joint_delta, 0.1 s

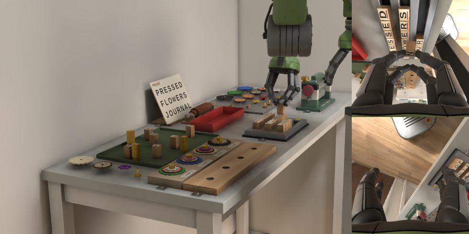R joints -10 -62 96 84 105 165 45, 341 -154 176, 0 0 -100, 34 94 0, 126, tips 18 -74 147, 18 74 147, -18 74 147, -18 -74 147. L joints -28 10 72 11 52 -146 128, 471 20 103, -23 26 -94, -73 -68 0, 15, tips 18 16 147, 18 -15 147, -18 -6 146, -18 6 146. Torso joints 727. Base. Camera -1139 847 497, 93 -28 -24, -30 -95 -3

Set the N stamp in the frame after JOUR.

R500498503499500500500500 L473531450509497521515485t500491497i500514494m500512494r500488494 B500500500
